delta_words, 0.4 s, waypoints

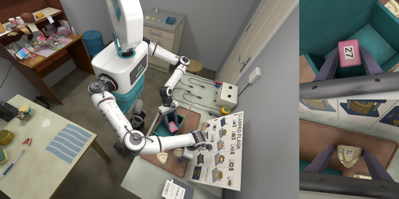R 229 857 240, -5 100 1, -35 -1 -94, 82. L 181 828 412, 25 84 -48, -88 0 -47, 56. Base. Camera 881, 2 79 61, 100 -3 0

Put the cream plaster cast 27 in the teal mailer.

R down 7 tipaway 0 L left 1 down 12 away 1 close 3 B500500500
